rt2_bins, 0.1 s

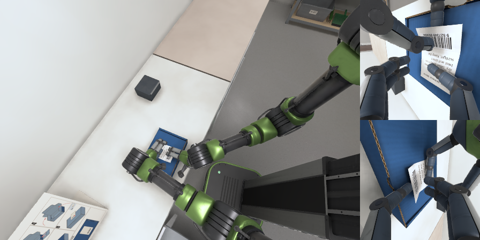R 476 -24 107, 76 -12 -64, 63 -10 77, 20, tips 0 -22 146, 12 16 146, -12 15 146. L 537 -43 105, -16 -73 -66, 14 65 -75, 32, tips 0 23 145, 12 -27 147, -12 -27 146. Base. Camera 355 139 903, 16 -39 -91, -96 -29 -4

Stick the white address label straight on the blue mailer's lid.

0 123 129 132 128 128 128 219 128 128 128 128 128 128 128 128 128 128 128 128 128 128 128 128 128 129 128 128 128 128 128 128 128 128 128 128
